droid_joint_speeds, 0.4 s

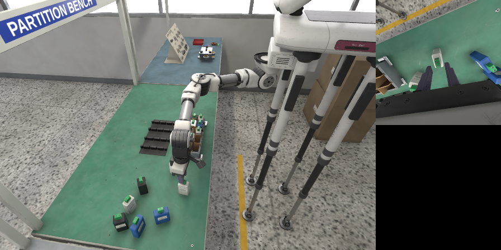R joints -30 95 -96 69 -84 87 -82, 511 572 120, 1 0 -100, -2 100 0, 31. Torso joints 651. Base. Camera 320 1067 852, 24 -73 -64, -96 -29 -2

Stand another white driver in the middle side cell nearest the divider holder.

[0.01, -0.08, -0.05, 0.02, -0.06, -0.09, 0.01, 1.00, 0.000, 0.000, 0.000, 0.000]
